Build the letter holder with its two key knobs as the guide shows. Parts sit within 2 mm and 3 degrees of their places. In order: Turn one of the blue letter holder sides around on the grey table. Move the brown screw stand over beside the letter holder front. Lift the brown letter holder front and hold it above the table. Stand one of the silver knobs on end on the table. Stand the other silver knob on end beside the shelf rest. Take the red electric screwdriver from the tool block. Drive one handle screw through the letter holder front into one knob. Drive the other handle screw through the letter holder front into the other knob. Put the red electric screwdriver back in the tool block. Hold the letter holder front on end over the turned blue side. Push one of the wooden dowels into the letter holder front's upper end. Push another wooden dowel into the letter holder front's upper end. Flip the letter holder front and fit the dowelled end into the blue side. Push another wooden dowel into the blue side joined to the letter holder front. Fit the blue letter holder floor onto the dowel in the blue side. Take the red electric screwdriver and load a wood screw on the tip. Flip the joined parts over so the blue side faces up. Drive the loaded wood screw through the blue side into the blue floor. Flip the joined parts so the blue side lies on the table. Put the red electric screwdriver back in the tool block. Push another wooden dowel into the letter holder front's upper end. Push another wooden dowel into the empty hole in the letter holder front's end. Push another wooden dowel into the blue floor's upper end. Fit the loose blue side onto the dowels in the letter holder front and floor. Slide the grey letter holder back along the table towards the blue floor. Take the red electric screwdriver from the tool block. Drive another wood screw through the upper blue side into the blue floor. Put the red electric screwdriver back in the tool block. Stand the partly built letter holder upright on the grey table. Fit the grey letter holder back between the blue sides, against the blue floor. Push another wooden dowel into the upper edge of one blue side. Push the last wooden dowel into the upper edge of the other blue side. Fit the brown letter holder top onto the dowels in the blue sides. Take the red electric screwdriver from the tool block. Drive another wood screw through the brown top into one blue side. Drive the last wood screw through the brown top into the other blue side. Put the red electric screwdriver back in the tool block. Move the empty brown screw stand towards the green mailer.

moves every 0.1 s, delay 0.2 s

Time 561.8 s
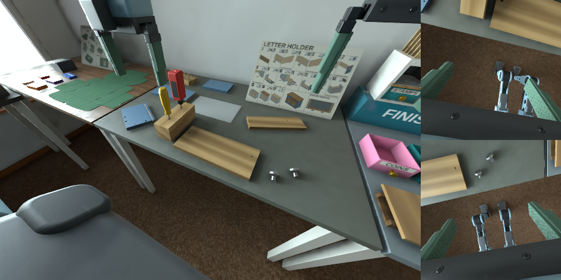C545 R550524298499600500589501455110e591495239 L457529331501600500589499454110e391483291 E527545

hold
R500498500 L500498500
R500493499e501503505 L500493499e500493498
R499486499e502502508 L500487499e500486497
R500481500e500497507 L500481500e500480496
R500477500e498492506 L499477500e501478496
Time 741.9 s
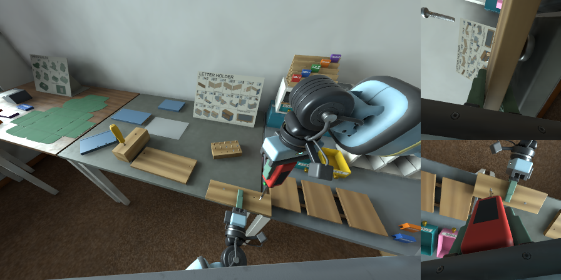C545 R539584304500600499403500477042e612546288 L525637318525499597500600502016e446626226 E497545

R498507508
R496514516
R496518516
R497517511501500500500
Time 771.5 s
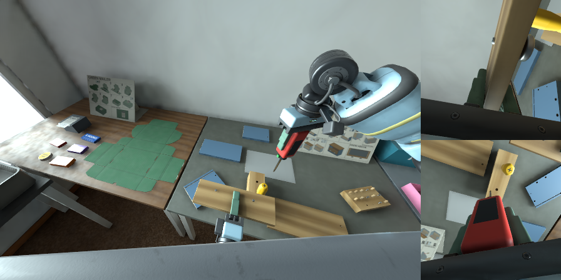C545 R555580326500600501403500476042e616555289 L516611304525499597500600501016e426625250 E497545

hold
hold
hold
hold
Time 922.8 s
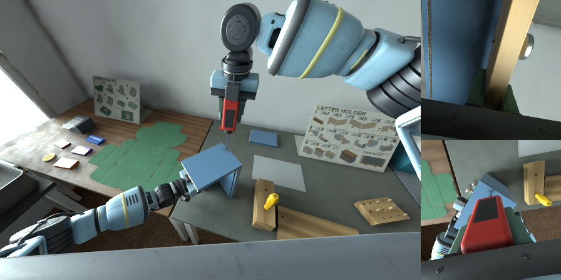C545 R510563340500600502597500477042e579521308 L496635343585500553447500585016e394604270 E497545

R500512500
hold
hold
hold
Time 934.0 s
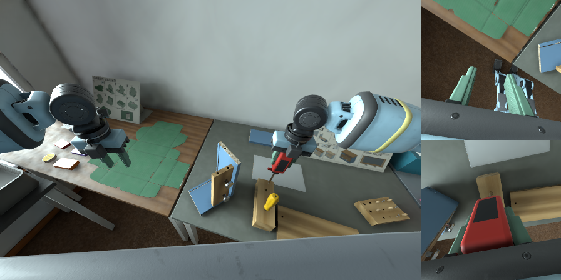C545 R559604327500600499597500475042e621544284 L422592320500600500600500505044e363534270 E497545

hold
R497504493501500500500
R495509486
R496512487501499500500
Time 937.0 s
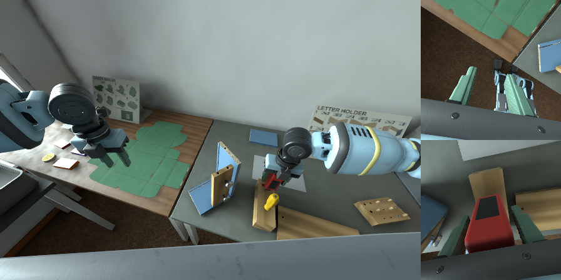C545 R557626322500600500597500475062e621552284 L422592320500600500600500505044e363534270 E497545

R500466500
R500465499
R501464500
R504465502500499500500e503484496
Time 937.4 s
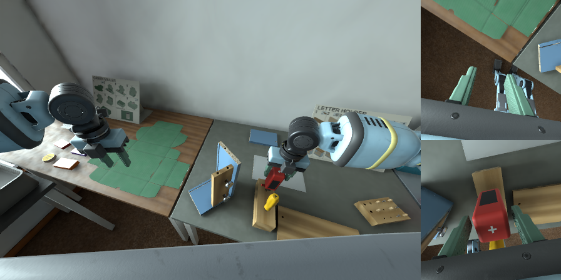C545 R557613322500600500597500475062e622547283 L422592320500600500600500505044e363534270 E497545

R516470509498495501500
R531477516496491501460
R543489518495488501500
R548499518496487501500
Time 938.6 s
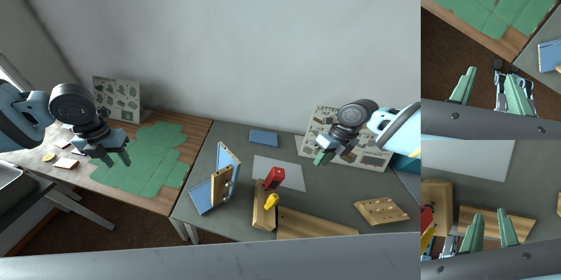C545 R604612332499599489599502514022e632546268 L422592320500600500600500505044e363534270 E497545

R550519488498490498500
R550517486498490498500
R549517483498490498500
R548519482498490498500
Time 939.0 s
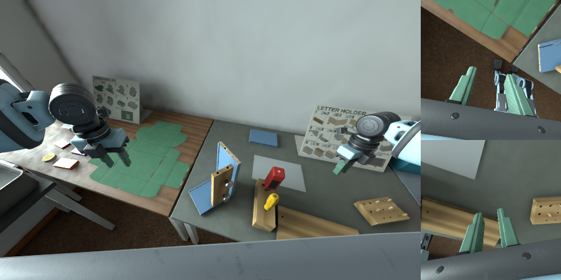C545 R625621327503599485596502528022e635549262 L422592320500600500600500505044e363534270 E497545

R546521481498491498500
R545523479497491498500
R543524478497491497500
R543525477497491497500e501501496
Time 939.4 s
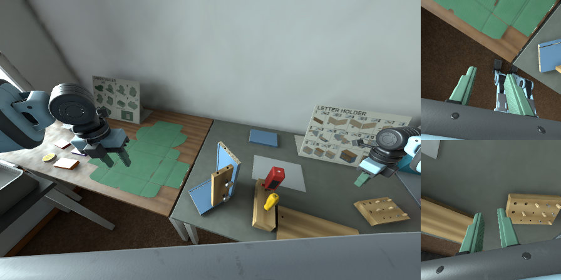C545 R646629319507598483591501542022e637550257 L422592320500600500600500505044e363534270 E497545

R542526475497492497500
R539525476497492498500
R530524481497494498500
R519520488499496498500
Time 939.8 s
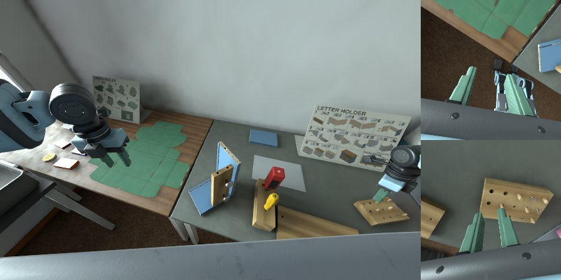C545 R664640308513597479585500553022e637552255 L422592320500600500600500505044e363534270 E497545

R509512495500498499500
hold
hold
R499500500
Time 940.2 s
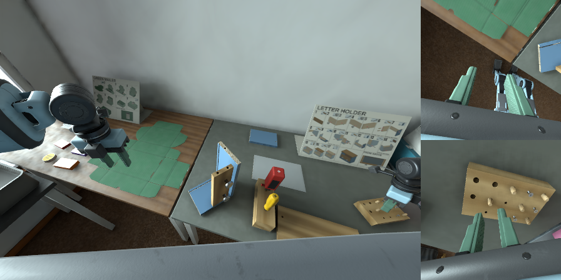C545 R672647304516596478582500557022e637555256 L422592320500600500600500505044e363534270 E497545

R500502500
R500510500499499500500
R500519501
R500520501
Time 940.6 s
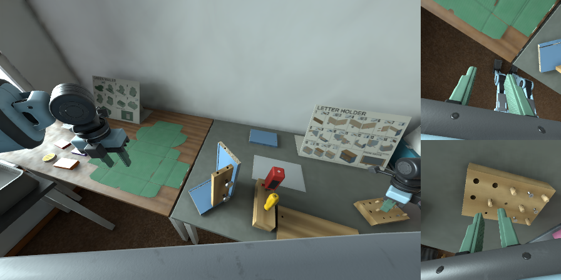C545 R672648304516596478582500557022e637555256 L422592320500600500600500505044e363534270 E497545

R500516501
R500508500
R500502500
R500500500
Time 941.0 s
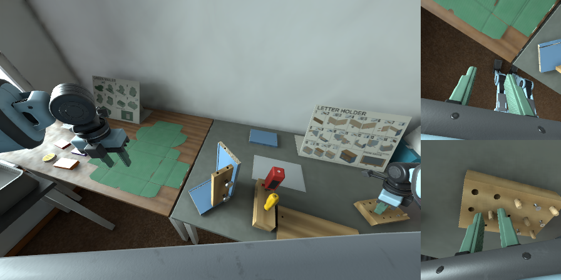C545 R672656304516596477581501558022e635559260 L422592320500600500600500505044e363534270 E497545

hold
R500500500500500500478
R500500500
hold
hold
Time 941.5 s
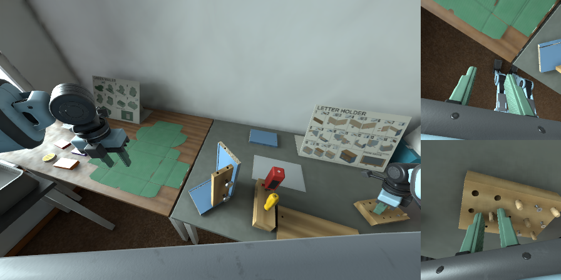C545 R672656304516596477581500558014e634559260 L422592320500600500600500505044e363534270 E497545

hold
hold
hold
hold
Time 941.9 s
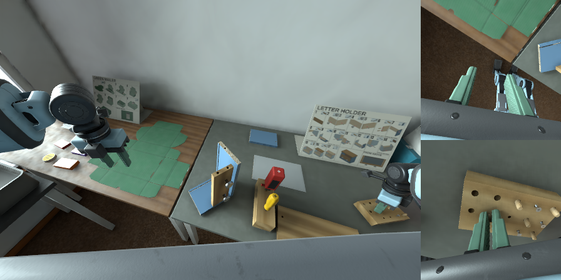C545 R672656304516596477581500558006e634559260 L422592320500600500600500505044e363534270 E497545

hold
hold
R500487500
R499473500
R497463502
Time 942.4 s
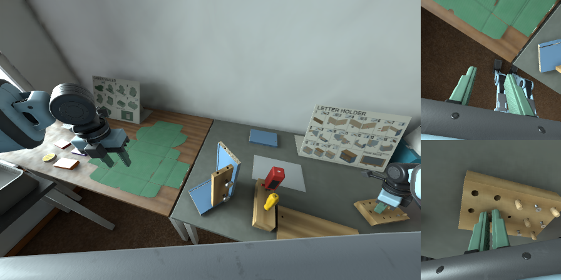C545 R672654304516596477581500558006e635558259 L422592320500600500600500505044e363534270 E497545

R494459505
R490454509
R487452512
R486451514
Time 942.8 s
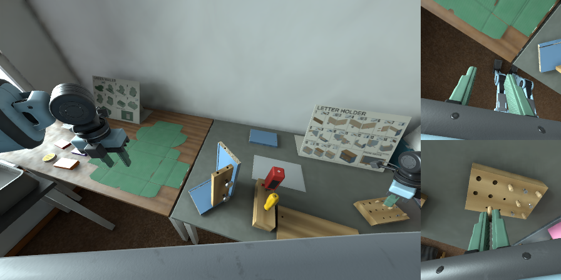C545 R670639306516596478581500558006e637553254 L422592320500600500600500505044e363534270 E497545

R486451514
R486451514
R486452513
R486452514
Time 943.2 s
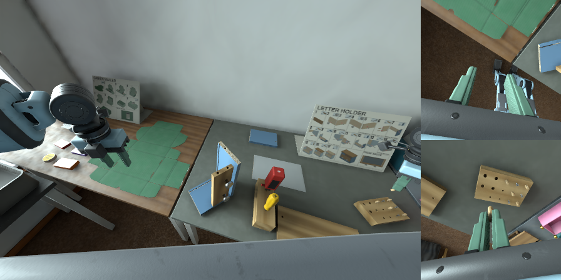C545 R663615312516596478581500558006e639548251 L422592320500600500600500505044e363534270 E497545

R486451514e497489510
R485451514
R486451514
R486452513
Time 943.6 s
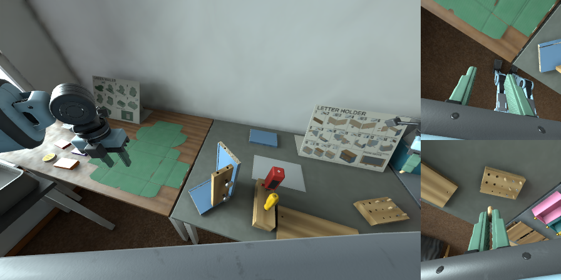C545 R658596318516596478581500558006e638545254 L422592320500600500600500505044e363534270 E497545

R486453513e493485518
R486461512e493479514
R486468510e493475510 Le501498500
R486471508e492473509
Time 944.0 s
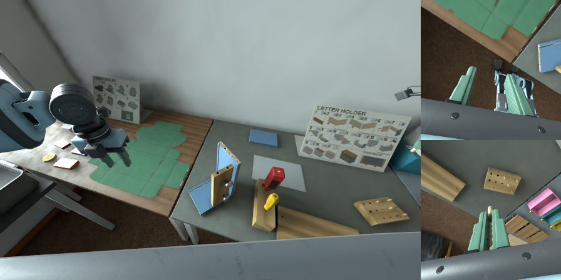C545 R651575323516596477581501558006e635539260 L422592320500600500600500505044e363533270 E497545

R478471509e491471507
R467474510e490472508
R456477510e490477509
R450484508e491483509
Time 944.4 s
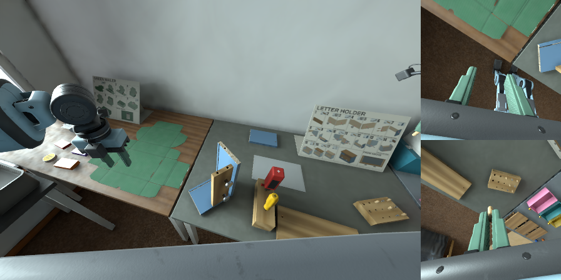C545 R643563328516596477581501558006e632528265 L422593320500600500600500505044e363533270 E497545

R448493506e491489510
R448499506e491492511
R448501506e490492513
R447501505e487490515
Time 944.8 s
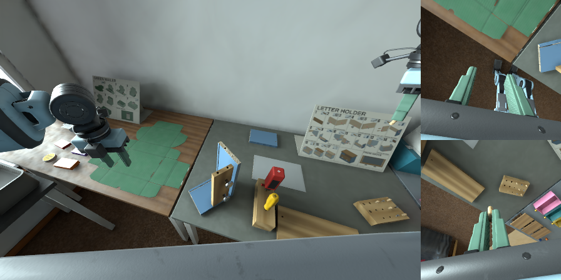C545 R622557331516596477581500558006e627520269 L422592320500600500600500505044e363533270 E497545

R446500505e485490516
R447500505e483490518
R448501505e480490519
R447500505
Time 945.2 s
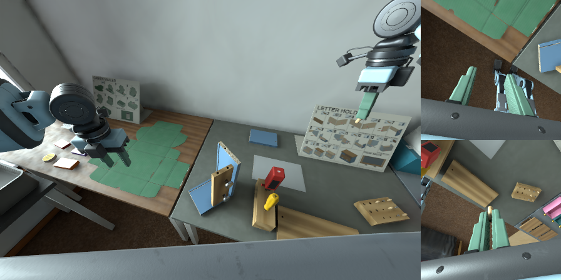C545 R599557333516596477581500558006e622516275 L422592320500600500600500505044e363533270 E497545

R447500505
R447501505
R448500505e471489519
R448500505
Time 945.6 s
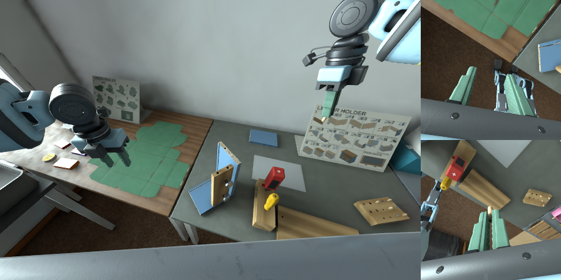C545 R573557336516596477581500558006e609511287 L422592320500600500600500505044e363533270 E497545

R448501504
R447503503
R448508500e468496515
R450514495e469498514
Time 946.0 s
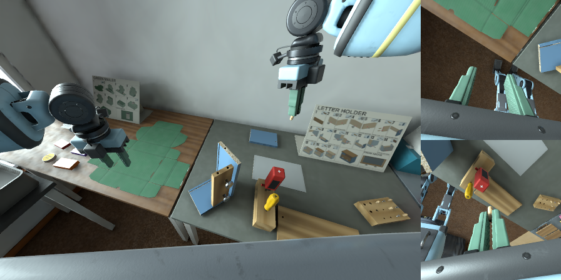C545 R553557337516596477581500558006e598508293 L422592320500600500600500505044e363533270 E497545

R455521489e475502512
R459527484e480506511
R465532480e484507509
R469535477
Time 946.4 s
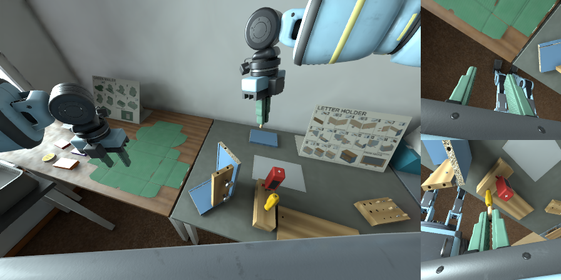C545 R532565335516596477581500558006e585508300 L422592320500600500600500505044e363533270 E497545

R471536476
R472538475
R478533480
R486528487e490508506
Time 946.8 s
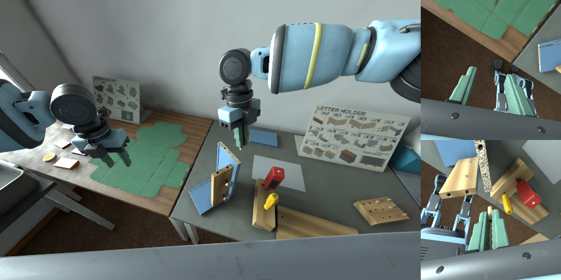C545 R518580325516596477581500558006e578512304 L422593320500600500600500505044e363533270 E497545

R493518494
R498507498
hold
hold
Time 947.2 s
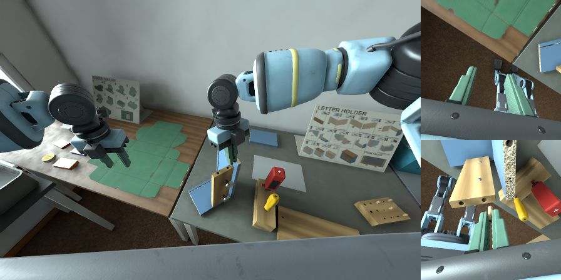C545 R513590319516596477581500558006e573515307 L422592319500600500600500505044e363533270 E497545

hold
R499501501
R497503500
R496504500
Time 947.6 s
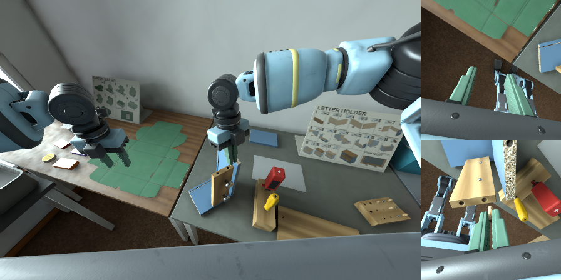C545 R513590319516596477581500558006e573516307 L422592319500600500600500505044e363533270 E497545

R496504500
R497504500
R498505500
R498506501
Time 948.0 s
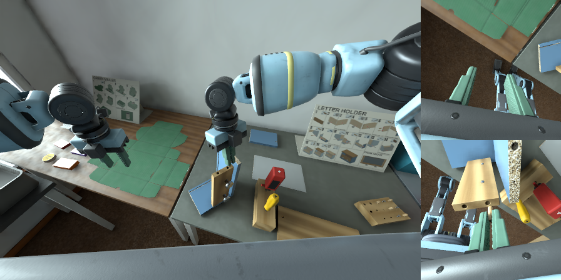C545 R511592319516596477581500558006e571517307 L422592319500600500600500505044e363533270 E497545

R499506501
R500505500
hold
R500501500
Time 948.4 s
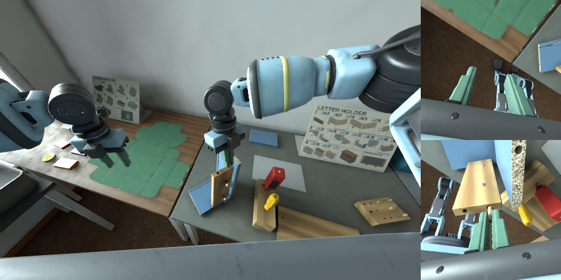C545 R510594320516596477581500558006e571518308 L422592319500600500600500505044e363533270 E497545

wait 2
R500504500
R500507501
R500506501
hold
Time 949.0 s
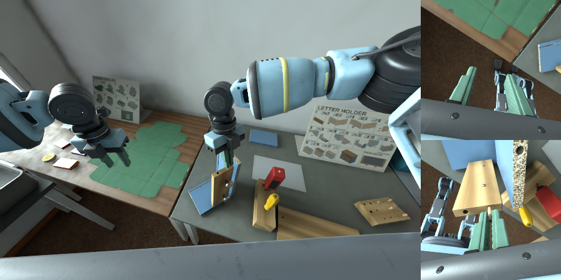C545 R510595320516596477581500558006e570519308 L422592320500600500600500505044e363533270 E497545

R500503500
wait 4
R500505500
R500508500
hold
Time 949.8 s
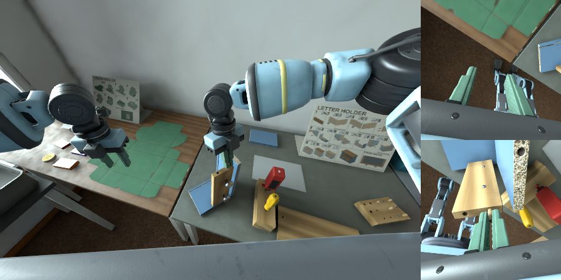C545 R510596320516596477581500558006e570519309 L422592320500600500600500505044e363533270 E497545

hold
R500502500
R500500500500500501510
R500500500500500501509
hold
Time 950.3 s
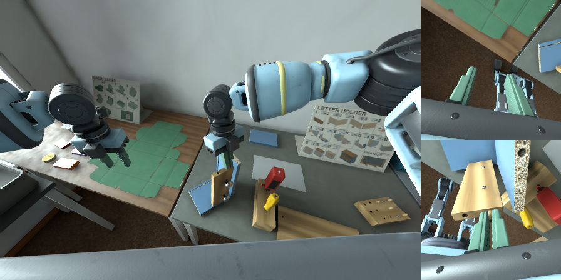C545 R510596320516596477581500558006e571520309 L422592319500600500600500505044e363533270 E497545

hold
R500498500
R500494500
R500489500502500501500
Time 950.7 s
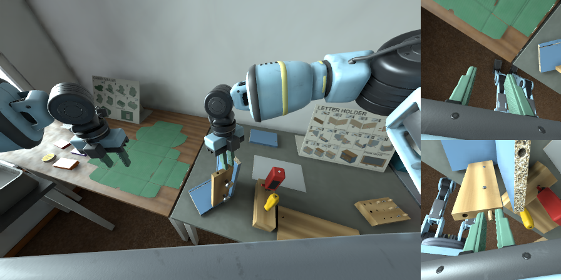C545 R510596320515596477581501558015e571520309 L422592319500600500600500505044e363533270 E497545

R501490500513501509500e521483489
R501493500523501516485
R501495499517500512500
hold
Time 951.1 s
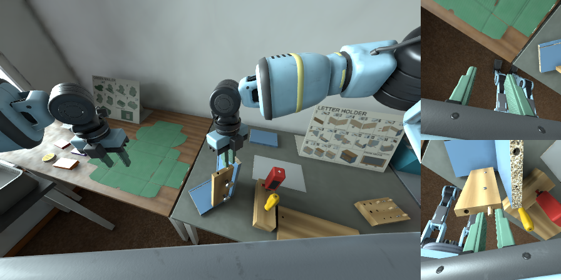C545 R511593320507599490582500558015e575516306 L422592320500600500600500505044e364533270 E497545

R499500501501500501500
R499501501
R500504500
R501508499
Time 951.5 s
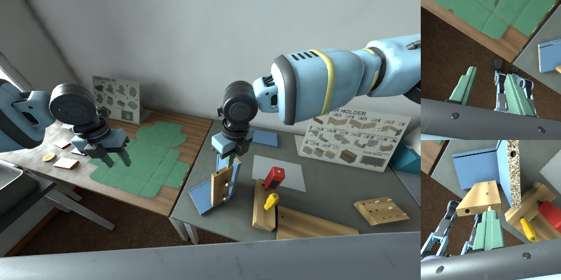C545 R510592320499600501582500558000e582513303 L422592320500600500600500505044e364533270 E497545

R500510500
R500510501
R500513500
R500516500
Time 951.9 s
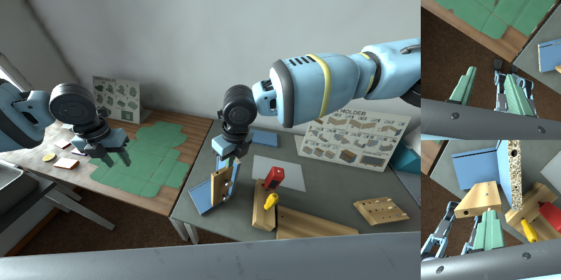C545 R510595320499600501582500558000e582514304 L422592320500600500600500505044e363533270 E497545

R500517500
R500518500
hold
hold
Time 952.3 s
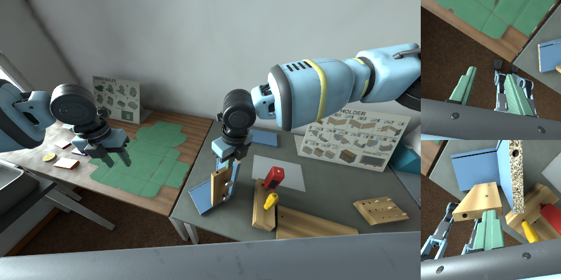C544 R510597321499600502582500558000e581516305 L422592320500600500600500505044e363533271 E497545

R500516500
hold
R500514499
R500503500
R502491502
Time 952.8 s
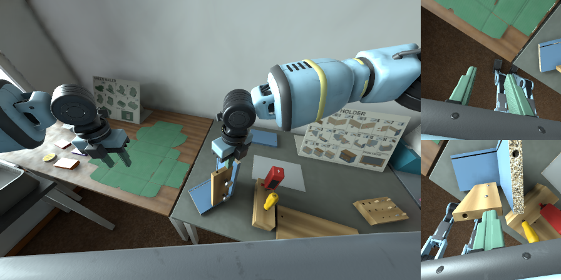C544 R510597321499600502582500558000e581516305 L422593320500600500600500505044e363533271 E497545

R512485510501500500500e514491492
R525486517e522493489
R537499523e528506491
R543510528e530511491
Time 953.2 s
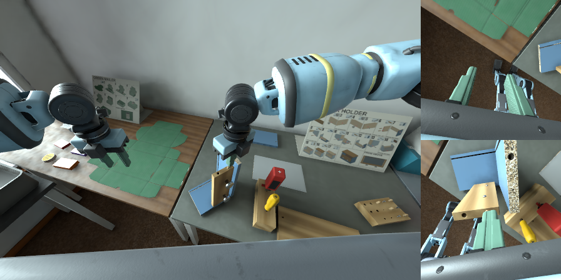C545 R513593322499600501582500558000e584514303 L422592319500600500600500505044e364533270 E497545

R547516526
R549514520
R551513512
R553512506500500500511e534510479
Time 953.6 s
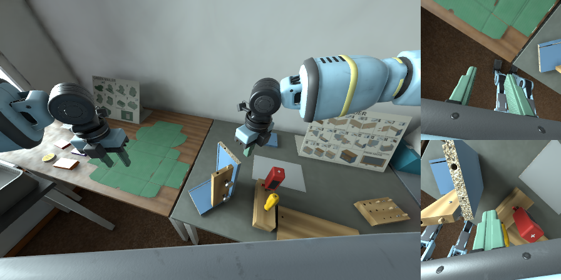C545 R533596333499600502582500558000e600520297 L422592320500600500600500505044e363533270 E497545

R554510502e535510475
R554509500500500500522e534511473
R554511498e533517472
R554510498e531521471
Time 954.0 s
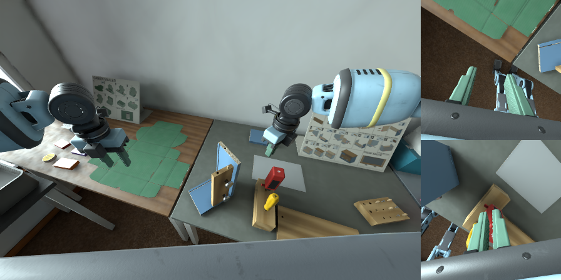C545 R556601336498600502582500558018e616525287 L422592320500600500600500505044e363533270 E497545

R554509498
R555508498500501499500
R554507497
R555506498 L500501500
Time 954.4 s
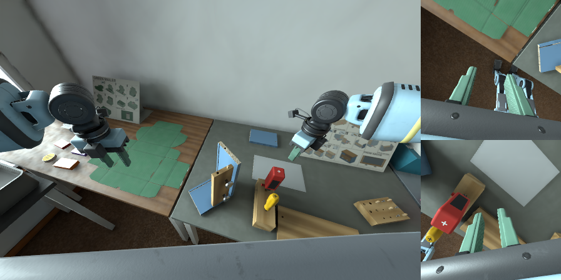C545 R580605335498600501582501558022e628533274 L422592320500600500600500505044e363533270 E497545

R554504498
R555503498
R555502498500500499500
R555501498
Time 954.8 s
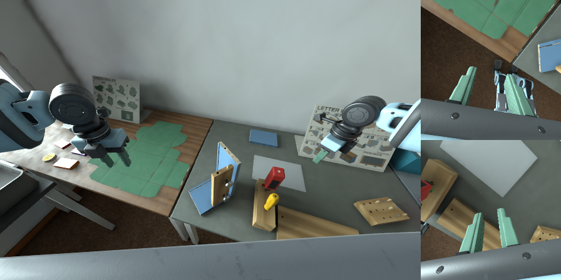C545 R600607334499600501582501557022e633537265 L422592320500600500600500505044e363533270 E497545

R554500498
R554501498
R554505496499500499500
R553510494
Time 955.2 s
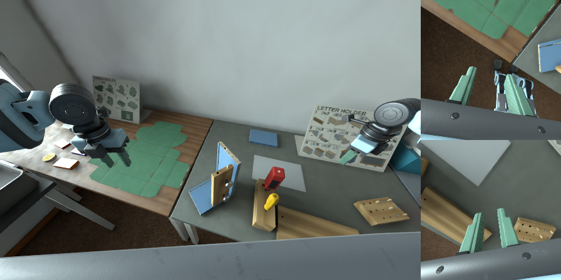C545 R624608333499600501582500557022e637541257 L422592320500600500600500505044e363533270 E497545

R551517490
R547524487
R541531485
R535537483
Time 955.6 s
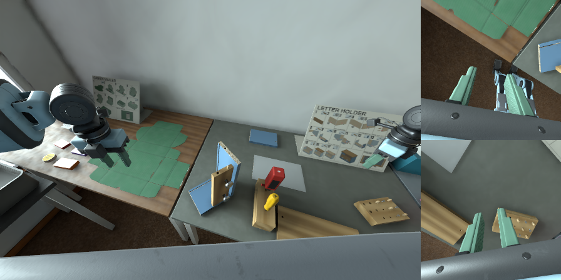C545 R650613329499600500582501557022e638544254 L422592320500600500600500505044e363533270 E497545

R531541481
R529542480
R528543480
R527542481
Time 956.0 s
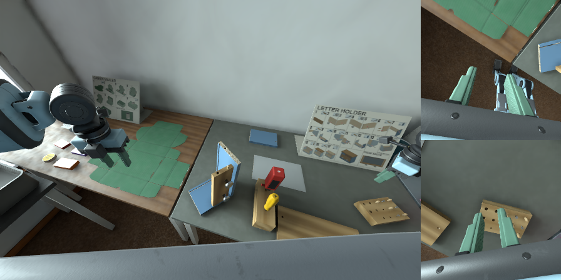C545 R664627322499600500582500557022e638547254 L422592320500600500600500505044e363533270 E497545

R521536485
R513528491
R506516496
hold
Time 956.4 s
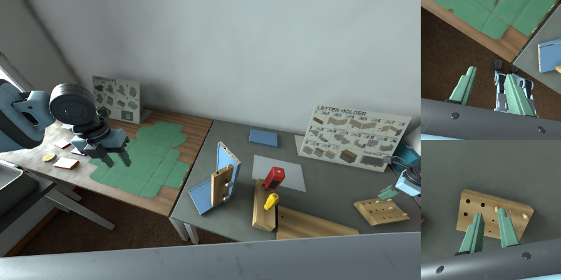C545 R675645314499600500582500557022e636553258 L422592320500600500600500505044e363533270 E497545

hold
hold
R503509500499499500500
R505517500
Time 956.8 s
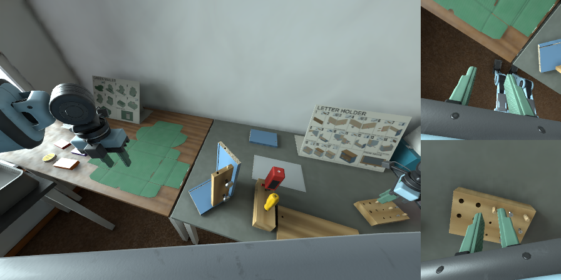C545 R676649313500600501582500557022e635555260 L422592320500600500600500505044e363533270 E497545

R504519500
R502515500
R500508500
hold
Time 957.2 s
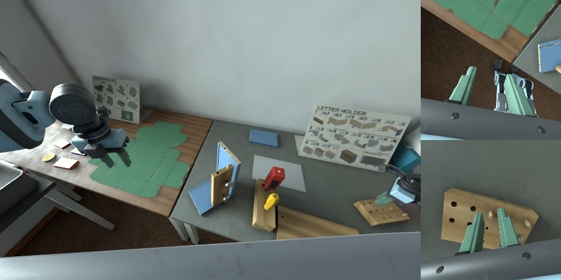C545 R678656313500600500582501558022e632562265 L422592320500600500600500505044e363533270 E497545

R500500500
hold
R500500500500500499478
hold
hold
